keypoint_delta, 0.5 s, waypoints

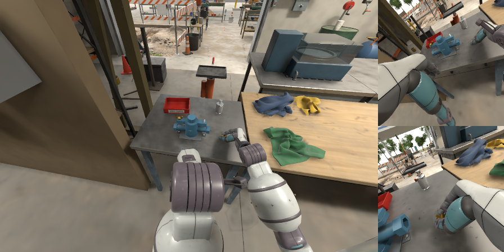R 201 605 518, -56 64 52, 68 0 74, 3, tips 23 41 153, 24 73 156, 9 54 91. L 8 467 212, 0 100 0, 21 0 -98, 119, tips 21 13 152, 30 -130 154, 6 -130 154. Base. Head -12 45. Camera 623, 0 71 70, 100 0 0

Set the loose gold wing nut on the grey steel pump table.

R500500500484500482517500518t498482499i499512499m500500502 L500500500 B500500500 E500500
